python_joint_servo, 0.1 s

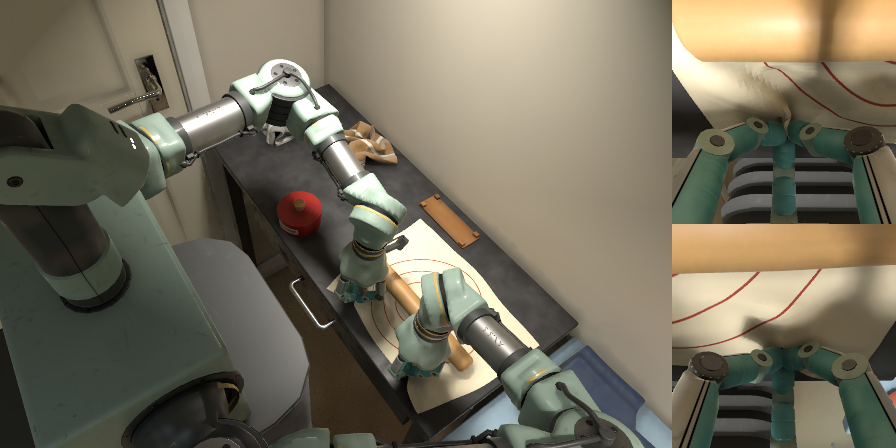R joints 86 34 -110 115 -119 87 -5, 387 -142 855, -14 0 -99, -49 -87 7, 0, tips 0 -7 142, 5 1 142, -5 2 142. L joints 85 18 -106 107 -118 89 3, 391 35 858, -14 0 -99, 50 -86 -7, 0, tips 0 11 144, 6 -2 142, -4 -3 142. Torso joints 391. Base. Camera 82 -342 1732, 34 50 -80, 84 -55 2
right.servo_j([1.509, 0.594, -1.919, 2.008, -2.083, 1.510, -0.081])
right.gripper.move(0.000)
right.move_thumb(0.000, -0.007, 0.142)
right.move_index(0.005, 0.001, 0.142)
right.move_middle(-0.005, 0.002, 0.142)
left.servo_j([1.477, 0.315, -1.852, 1.865, -2.065, 1.549, 0.056])
left.gripper.move(0.000)
left.move_thumb(0.000, 0.011, 0.144)
left.move_index(0.006, -0.002, 0.142)
left.move_middle(-0.004, -0.003, 0.142)
torso.move(0.391)
base.move(0.000, 0.000, 0.000)

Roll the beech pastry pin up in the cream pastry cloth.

right.servo_j([1.531, 0.599, -1.910, 2.013, -2.065, 1.524, -0.092])
right.gripper.move(0.003)
right.move_thumb(0.000, 0.002, 0.138)
right.move_index(-0.010, -0.006, 0.133)
right.move_middle(0.008, -0.004, 0.134)
left.servo_j([1.497, 0.319, -1.843, 1.871, -2.047, 1.562, 0.047])
left.move_thumb(0.000, 0.005, 0.141)
left.move_index(-0.002, 0.002, 0.138)
left.move_middle(0.004, 0.002, 0.138)
